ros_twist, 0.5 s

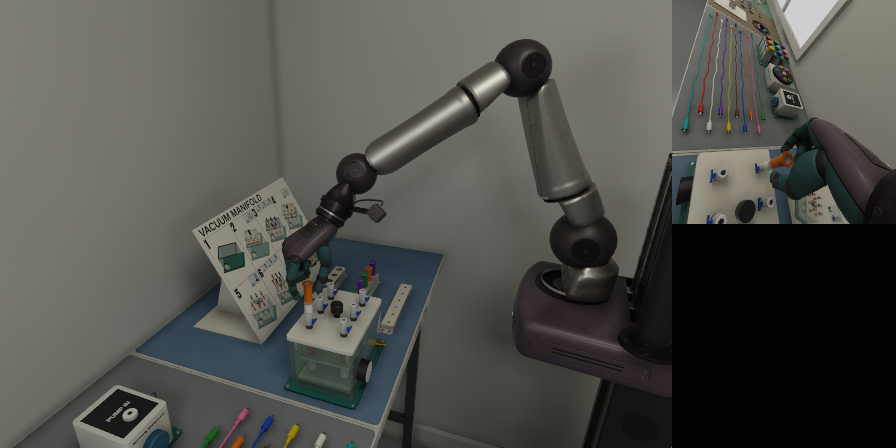R 503 314 208, 4 1 -100, 48 88 3, 18, tips 15 23 124, 15 70 126, 7 44 67, -10 40 59, -21 39 54. Base. Camera 112 912 643, 44 -81 -39, -88 -48 -1

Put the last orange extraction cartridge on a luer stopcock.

twist: {linear: {x: 0.006, y: -0.078, z: 0.106}, angular: {x: 0.00, y: 0.00, z: -0.02}}
gripper: {position: 0.017}
thumb: {thumb_x: 0.000, thumb_y: 0.000, thumb_z: 0.000}
index: {index_x: -0.001, index_y: -0.002, index_z: 0.000}
middle: {middle_x: -0.001, middle_y: -0.002, middle_z: 0.015}
ring: {ring_x: 0.000, ring_y: 0.000, ring_z: 0.002}
little: {little_x: 0.002, little_y: 0.000, little_z: 0.003}
cmd_vel: {linear: {x: 0.000, y: 0.000}, angular: {z: 0.000}}
